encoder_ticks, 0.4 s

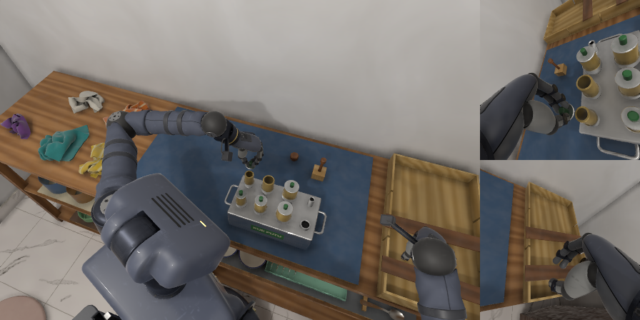R joints 62 73 -42 116 64 -87 45, 511 -370 269, 0 0 -100, 99 -17 0, 25, tips 14 27 124, 24 67 125, 7 66 125, -10 41 66, -22 39 59. L joints 81 57 -71 122 76 -69 27, 486 149 236, 1 0 -100, -78 62 -1, 5, tips 16 -36 124, 24 -57 125, 6 -56 125, -10 -42 56, -22 -42 51. Torso joints 704. Base. Camera 32 -200 1029, 45 39 -81, 65 -76 -1
2752,2878,1570,3372,2779,1059,2564,25,14,27,124,24,67,125,7,66,125,-10,41,66,-22,39,59,2973,2694,1243,3437,2907,1261,2361,5,16,-36,124,24,-57,125,6,-56,125,-10,-42,56,-22,-42,51,704,0,0,2048

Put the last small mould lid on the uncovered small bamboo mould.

2751,2879,1570,3373,2778,1061,2565,25,15,27,125,24,67,125,7,67,125,-10,41,66,-22,39,58,2967,2691,1233,3466,2895,1263,2388,0,15,-44,122,23,-52,124,6,-51,123,-11,-42,56,-21,-42,51,705,0,0,2048
